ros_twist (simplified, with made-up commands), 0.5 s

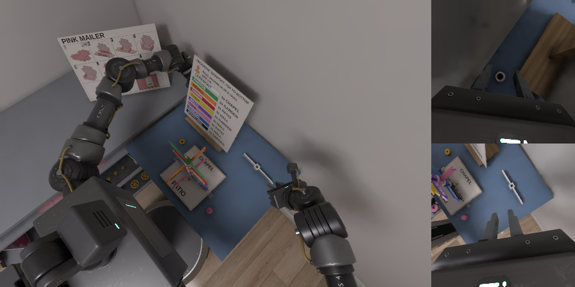R 523 -192 244, 16 40 -90, 92 -38 0, 22. L 703 358 59, 22 -53 -82, -92 -39 0, 47. Base. Camera 273 -142 961, 28 27 -92, 72 -69 2

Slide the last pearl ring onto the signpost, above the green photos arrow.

right_twist: {linear: {x: 0.000, y: 0.000, z: 0.000}, angular: {x: 0.00, y: 0.00, z: 0.00}}
right_gripper: {position: 0.022}
left_twist: {linear: {x: 0.000, y: 0.004, z: -0.071}, angular: {x: 0.00, y: 0.00, z: 0.00}}
left_gripper: {position: 0.047}
cmd_vel: {linear: {x: 0.000, y: 0.000}, angular: {z: 0.000}}
